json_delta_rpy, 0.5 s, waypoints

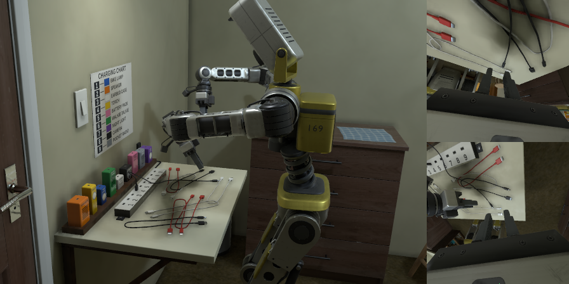R 380 -311 210, -10 34 -93, 0 -94 -34, 26. L 353 -140 86, -49 -19 -85, 31 -95 3, 25. Base. Camera -22 1434 672, 19 -94 -29, -98 -21 3

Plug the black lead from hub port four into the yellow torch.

{"right": {"position": {"x": 0.0, "y": 0.2, "z": 0.2}, "rotation": {"roll": 0.1, "pitch": 0.0, "yaw": 0.0}}, "left": {"position": {"x": -27.0, "y": -35.2, "z": -43.9}, "rotation": {"roll": -2.0, "pitch": 12.5, "yaw": 2.4}}, "base": {"forward": -0.1, "left": -0.1, "turn_left": 0.0}}
